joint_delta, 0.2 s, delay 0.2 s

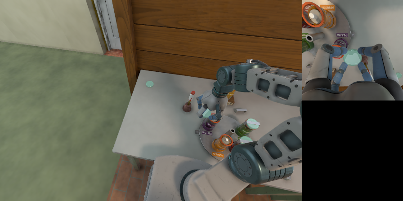R joints 48 -72 -3 133 0 49 -23, 414 -13 151, 0 1 -100, 68 73 1, 51, tips 0 -34 157, 33 0 157, 0 36 157, -36 0 157. Torso joints 595. Base. Camera 10 179 756, 56 13 -82, 23 -97 0

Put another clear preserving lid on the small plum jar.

R559541502506504494397486t500507498i488500496m500487496r511500496 B500500500
